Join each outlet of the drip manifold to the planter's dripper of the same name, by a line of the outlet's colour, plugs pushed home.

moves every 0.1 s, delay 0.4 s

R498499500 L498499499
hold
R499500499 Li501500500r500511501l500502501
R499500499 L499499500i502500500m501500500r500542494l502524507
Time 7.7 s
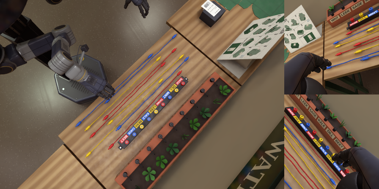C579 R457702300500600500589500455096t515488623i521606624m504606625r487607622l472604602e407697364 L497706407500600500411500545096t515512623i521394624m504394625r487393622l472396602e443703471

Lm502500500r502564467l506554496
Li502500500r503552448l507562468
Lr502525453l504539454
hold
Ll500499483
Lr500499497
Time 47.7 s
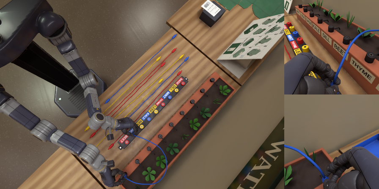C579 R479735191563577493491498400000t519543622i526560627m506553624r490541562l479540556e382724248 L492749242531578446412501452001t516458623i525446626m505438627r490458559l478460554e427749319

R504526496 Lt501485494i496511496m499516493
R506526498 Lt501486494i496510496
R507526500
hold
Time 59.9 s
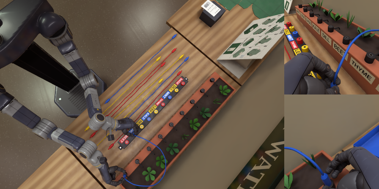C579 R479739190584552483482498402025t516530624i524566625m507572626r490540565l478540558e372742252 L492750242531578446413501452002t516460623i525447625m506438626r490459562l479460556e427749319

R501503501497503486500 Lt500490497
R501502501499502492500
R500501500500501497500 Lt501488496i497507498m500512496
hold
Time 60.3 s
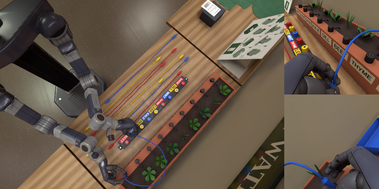C579 R479738190594519473473499404021t516529624i524565626m506566626r490540566l479539560e369749258 L493750241531578446412501452003t516461624i525446626m506438626r490459562l479460556e427749319

Lt501486495i497508497m500513495
R501501500 Lt501485494i497509496m500514495r500499499
Lt501484494l500500499
Lt501483493i496509496m499515494
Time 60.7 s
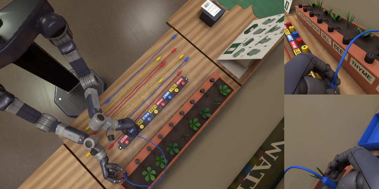C579 R479738190595509471471500404021t516529624i524565626m506565625r490540566l479539560e369750259 L493750241531578446413501452003t516461624i525447626m506439626r490459562l479460556e427749319

L500516501t501482493i496510496
L499509501t500487495i497506497m499512495
R500500500 L498500502t499499498i498498499m500504497r499500502l500500502
R495494502 L497489505t499509501i499490500m501498499r500502504
R487487505 L496477510t499512501i500489500m501497499
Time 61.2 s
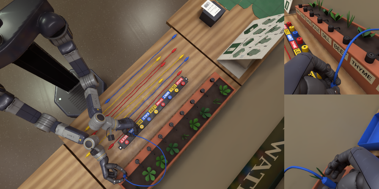C579 R479738190595509471471500404021t516529624i524565626m506565625r490540566l479539560e369750259 L493750242531578446413501452002t516460623i525447625m506439626r490459561l479460555e427749319

R478479509 L496462519t499512502i500490500m501497499r500501503l500500502
R473473512499500500500 L498453528500501498500t500506501i499495500m500498500
R471471515498500504500e484509500 L504454535502505494500t500501500i499499500
R472472517496500508500e486507498 L510460541504508488500e515506516
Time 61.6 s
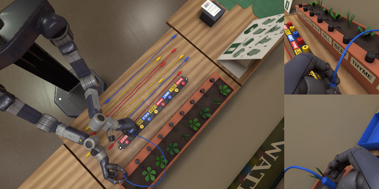C579 R478737190595509471471500404021t516529624i524565626m506565625r490540566l479539560e367752260 L492747242529580448413500451009t515463623i524441625m506438625r490460564l478460557e428748318

R474474519494500513500e490504497 L514468544506512483500
R475477522493500517500 L517474546508515481500l501501501
R473482525492498520500 L519482549510516482500
R472489527492496521500 L520488551510516484500
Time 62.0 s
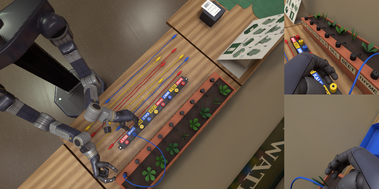C579 R466726196595513471471497404021t516529624i524565626m506565625r490540566l479539560e360756261 L493727256532579447410507456022t515472624i524434625m506435625r490460566l478460558e432748321

R475496522493496519500 L517494544509513488500
R482502516495497514500 L513499532507509492500
R489503507497498508500 L507501517504505496500
R496501502 L502500506
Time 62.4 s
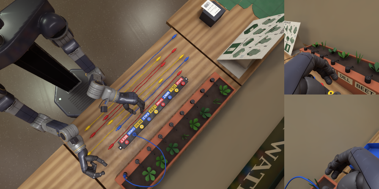C579 R454718206589534470476480405021t516529624i524565626m506565625r490540566l479539560e356757260 L502717276541575449409536480021t515471624i524435625m506435625r490460566l479461559e436756336

hold
hold
hold
hold
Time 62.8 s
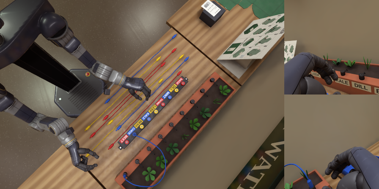C579 R447718212583548471484470406021t516529624i524565626m506565625r490540566l479539560e354758260 L507716288543575450412547494021t515471624i524435625m506435625r490460566l479461559e437758342

R498499501 L499500500
L498501500
R498499501
hold
L499499500
hold
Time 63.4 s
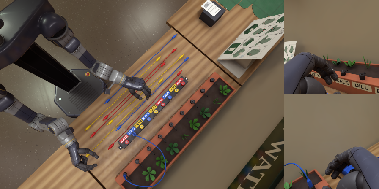C579 R447718212583548471484470406021t516529624i524565626m506565625r490540566l479539560e354758260 L507716288543575450412547494021t515471624i524435625m506435625r490460566l479461559e436759342

B500502500
B500511500
B500524500
L502501504500500500500 B500534500
B500535500
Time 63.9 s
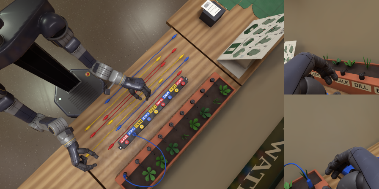C579 R447718212583548471484470406021t516529624i524565626m506565625r490540566l479539560e354758261 L507716288543575450412547494021t515471624i524435625m506435625r490460566l479461559e436759343

B500525500
hold
L493496494
hold
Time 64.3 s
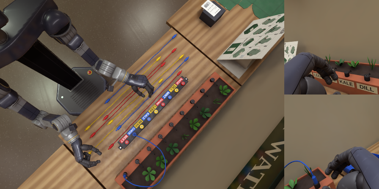C579 R455718220583548471484470406021t516529624i524565626m506565625r490540566l479539560e364758270 L515717296543575450412547494021t515471624i524435625m506435625r490460566l479461559e445759352

L498499500
hold
hold
hold
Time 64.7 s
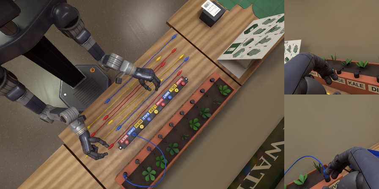C579 R458718222583548471484470406021t516529624i524565626m506565625r490540566l479539560e365759271 L517716298543575450412547494021t515471624i524435625m506435625r490460566l479461559e447758353

hold
hold
hold
R493502506498498505500 L504501513503503498500
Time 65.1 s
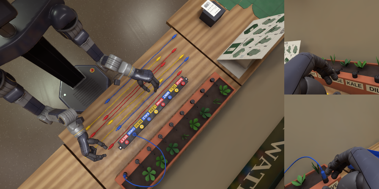C579 R458718223583548471484470406021t516529624i524565626m506565625r490540566l479539560e365758271 L518717299543575450412547494021t515471624i524435625m506435625r490460566l479461559e447759353

R485506512497496511500 L510504526506507497500
R478511517496494518500 L515508539510510497500
R474516520495491523500 L519512547514512498500
R474519520495489526500 L519515548516513500500
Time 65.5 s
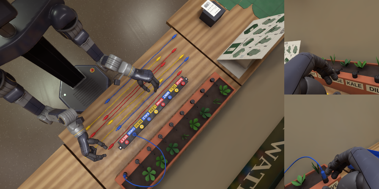C579 R458718223582549471485470406021t516529624i524565626m506565625r490540566l479539560e364759271 L518717299543575451412547495021t515471624i524435625m506435625r490460566l479461559e447759354

R475520518495488526500 L518517545516513502500
R477520517497488526500 L517519542517513504500
R479519516498487526500 L515519539518513505500
R482518515498486526500 L512519536518512506500
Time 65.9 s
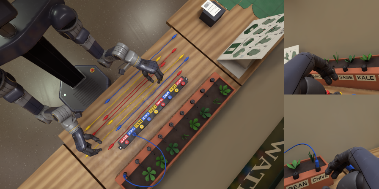C579 R447725231568569476506462408021t516529624i524565626m506565625r490540566l479539560e360761272 L526721317539582458415549517021t515471624i524435625m506435625r490460566l479461559e451760364

R483518514499486525500e503491486 L510519534518511507500
R483518514501486525500 L508521533518511508500
R483520515501486524500 L506523533516511508500
R481524517501488520500 L502529537513508506500
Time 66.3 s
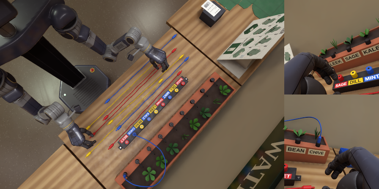C579 R437735239539590483538467414021t516529624i524565626m506565625r490540566l479539560e359760269 L533731336526593475418536545021t515471624i524435625m506435625r490460566l479461559e459755371

R479527519501491515500 L497534540510505504500
R482524516501495508500 L492531532505503503500
R487517511 L490523520
R493509506 L493512509
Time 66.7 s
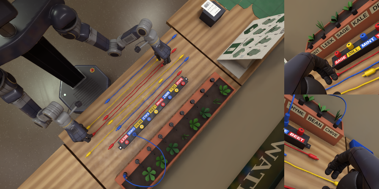C579 R429745246507599489564487424021t516529624i524565626m506565625r490540566l479539560e359758266 L537741352513599496425512565021t515471624i524435625m506435625r490460566l479461559e463752378

hold
hold
hold
hold
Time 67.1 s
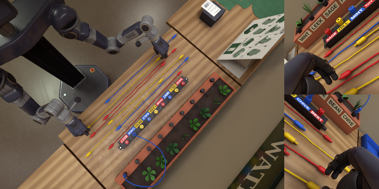C579 R422754252497599490570495429021t516529624i524565626m506565625r490540566l479539560e353762272 L534754365509600502427505568021t515471624i524435625m506435625r490460566l479461559e457757381

R498499500
hold
L499498500
R499500500
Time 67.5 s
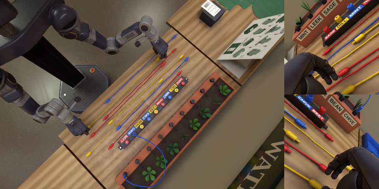C579 R422754252497599490570495429021t516529624i524565626m506565625r490540566l479539560e353762272 L534754365509600502427505568021t515471624i524435625m506435625r490460566l479461559e457757381

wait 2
R500511500 L498510499500501500500
R501521500 L498520498501502499500
R500523499500499499500 L498522498501502499500
R500520499 L498520498
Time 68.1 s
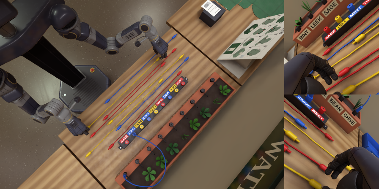C579 R422754252497599490570495429021t516529624i524565626m506565625r490540566l479539560e353762272 L534754365510600502427505568021t515471624i524435625m506435625r490460566l479461559e457756381

R500515500 L498516499500501500500
R499511500 L499511500
R499507500 L499506500
R499504500 L499502500
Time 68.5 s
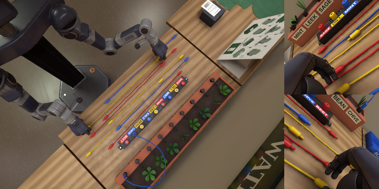C579 R422763252498600490570495429021t516529624i524565626m506565625r490540566l479539560e348766280 L534762364510599503429505570021t515471624i524435625m506435625r490460566l479461559e452760381

L499500500
hold
Rt500503500i500494499m500496500 Lt500496500i500503500m500504500
Rt500504500 Li500504500m500505500
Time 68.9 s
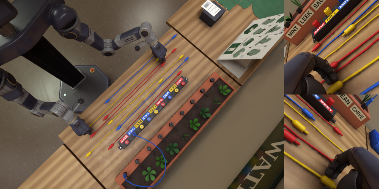C579 R423767252498599490570494429021t515529624i524565626m506565625r490540566l479539560e346767283 L534767364510599503429505570021t515471624i524435625m506435625r490460566l479461559e450761381

Ri500494500m500495500 Lt500496500m500505500
Rt500505500i500496500m500495500 Lt500496500i500504500m500505500
Rt500505500i500496500m500495500 Lt500496500i500504500m500505500
Rt500501500i499500500m500495500 Lt500501500i500504500m500500499
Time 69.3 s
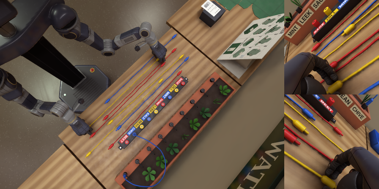C579 R423767252498599490570494429016t515530624i524561625m506562625r490540566l479539560e346767282 L534767364510599503429505570016t515469624i524437625m506438625r490460566l479461559e450761381

Rt500505498i499498499m500499499 Lt500496499i499501500m500502499
Rt501513496i499494498m500496498r500501498l500501498 Lt501488496i499503498m500506497r500499498l500500498
Rt502521493i499490497m500493496r500500497l501500497 Lt502480493i498506497m499509496r500500497
Rt502521493i498490497m500492496 Lt502480493i499508497m499510496l501500497
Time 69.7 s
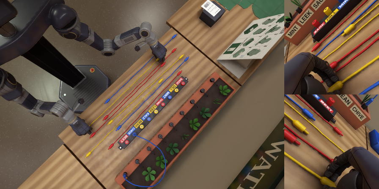C579 R423767252498599490570494429012t515531625i524558626m506558626r490540566l479539560e346767282 L534767364510599503429505570012t515468625i524440626m506441626r490460566l479461559e450761381

Rt502521493m499491496r500500497l501500497 Lr500500497
Ri498490496r500500497 Li499509497r500500497l501499498
Rl500500497 Ll500500498
Rr500500497l500500498 Lr500500497l500500498
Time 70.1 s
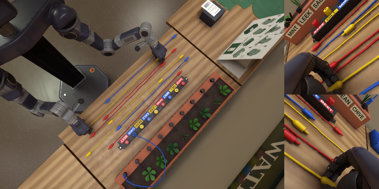C579 R423767252498599490570494429009t515533624i524557626m507558625r490540564l479539557e346767282 L534767364510599503429505570009t515465624i523440625m506442625r490460563l479461557e450761381

hold
Rr500501497l500501498 Lr500499497l500499498
hold
L499500500
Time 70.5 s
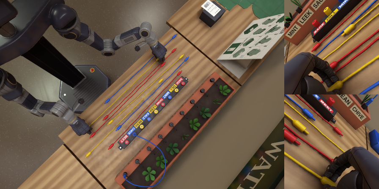C579 R423767252498599490570494429009t515533624i524557625m506557625r491540560l479539554e346767283 L534767364510599503429505570009t515465624i524441625m506442625r490460560l479461554e450761381

Rr499501498l500501499 Lr500499498l500499498
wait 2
R500492500r500502499l500501499 L498488498r499498499
R501480500 L498474496
R502468500500500498500e518488473 L498458494499499499500
R503460501500500494500 L497447492498498499500
R503456500500502487500 L497442489495495498500
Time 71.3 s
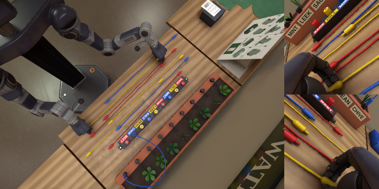C579 R423767252498599490570495429009t515533624i524557625m506557625r490541556l479541552e347767281 L534767364510599503429505570009t515465624i524441625m506442625r490459556l478459551e451761381

R502456499500504480500 L498443487492492497500
R502459497501504475500 L499447485489489496500e519483495
R503463496503505473500 L500450484487487495500
R505462493505507474500 L502451479484486495500
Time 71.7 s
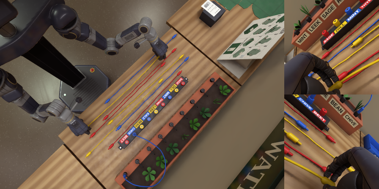C579 R425752252505599490569489429009t515533624i524557625m506558625r490543556l478542551e354762271 L533747360511599501427508568009t515465624i524441625m506442625r490457556l478459551e461753380

R507461491506507476500 L505451474482485495500
R510461488507507478500 L508454468480485496500
R512462485509508481500 L511460462480486498500
R515464482510509484500e519485480 L514468457480487499500
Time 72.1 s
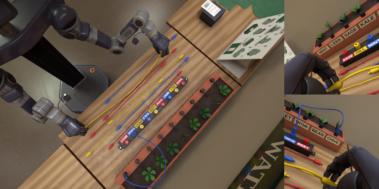C579 R428734250540591490555467423009t515533624i524557625m506558625r490543556l478542551e353763273 L534724353519597486418523552009t515465624i524441625m506442625r490457556l478459551e469746376

R517466479509509485500 L516475453480487499500
R518470474509509486500 L517483449479487500500
R520475471509509488500 L517489447479488500500
R522481468509509489500 L514494445480489500500
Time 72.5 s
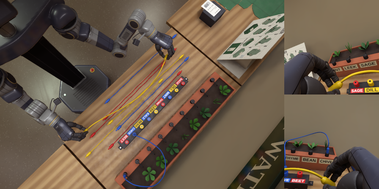C579 R434716244566575494534463414009t515533624i524557625m506558625r490543556l478542551e360758267 L539704336528588463410538523009t515465624i524441625m506442625r490457556l478459551e473740364

R523486466509509488500 L509497444480490501500
R524491464508509488500 L501501443480491501500
R525494464507509489500 L492504443481491501500
R527495465506509488500e511491497 L483508445481491502500
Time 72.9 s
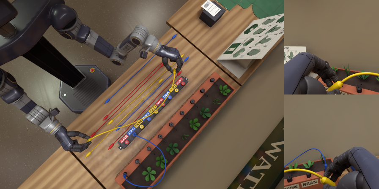C579 R444703232579561493515471405009t515533624i524557625m506558625r490543556l478542551e368751261 L547697313536574443408540493009t515465624i524441625m506442625r490457556l478459551e469739351

R529497467506508487500 L475511449480492502500
R531502470506508487500 L467515454481493502500
R534507476505507486500 L462519458481494501500
R536516487504506486500 L460522462481495501500e468519497
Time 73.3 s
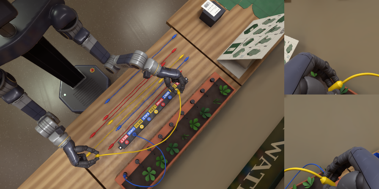C579 R456699216587548489498482402009t515533624i524557625m506558625r490543556l478542551e374747260 L546697286543556429410532470009t515465624i524441625m506442625r490457556l478459551e459742339

R536524498503505487500 L460526465482496501500
R535530506502504488500 L460531471484498500500
R533533509502503489500 L461537478486499500500
R531534510501502492500 L465544489489499500500
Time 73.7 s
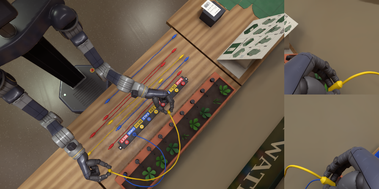C579 R471700202594530483484493402009t515533624i524557625m506558625r490543556l478542551e380745263 L531705265549535420413518454009t515465624i524441625m506442625r490457556l478459551e444750334

R528535509501501495500e507499511 L469550498491500500500t500482493
R521537507501501497500e504500507 L477553503494500500500
R513538504500501498500 L484552504
R506533502500500499500 L490543502
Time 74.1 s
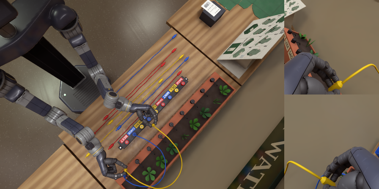C579 R487713204597514478478499402009t515533624i524557625m506558625r490543556l478542551e384747271 L513719253551517416414506449009t515465624i524441625m506442625r490457556l478459551e431759340

R501523500 L495530501
R499512501 L498515501
R498503501
hold
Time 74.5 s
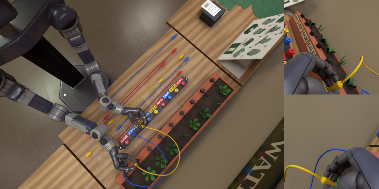C579 R495729206597511478477501403009t515533624i524557625m506558625r490543556l478542551e384748274 L504742254552511415414503448009t514465624i524441625m506442625r490457556l478459551e425765351

hold
hold
hold
hold
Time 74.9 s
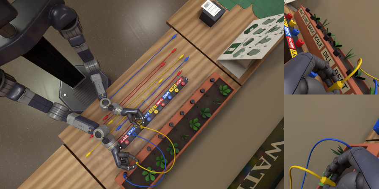C579 R496734206597510478478501403009t515533624i524557625m506558625r490543556l478542551e384749275 L504748254552511415414503448009t514465624i524441625m506442625r490457556l478459551e425765352

R499498501 L500498502
hold
Rt504520493i497489496
hold
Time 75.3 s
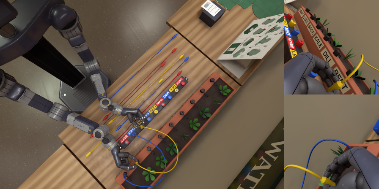C579 R495734206597511478477501403009t515533624i524557625m506558625r490543556l478542551e384749275 L504748254552511415414503448009t514465624i524441625m506442625r490457556l478459551e425765352

hold
hold
hold
hold
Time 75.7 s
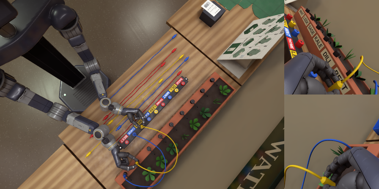C579 R495734206597511478477501403009t515533624i524557625m506557625r490543556l478542551e384749275 L504748255552511415414503448009t514465624i524441625m506442625r490457556l478459551e425765352

hold
hold
Rt502520493
hold
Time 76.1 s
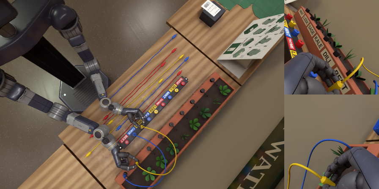C579 R495734206597511478477501403009t516533624i523558626m506557625r490543556l478542551e384749275 L504748255552511415414503448009t514465624i524441625m506442625r490457556l478459551e425765352

R499500500 L499501500
R499502500499500500500 L500503499
R499503500 L500503499
R499504500 L499503500t502482494m500510495
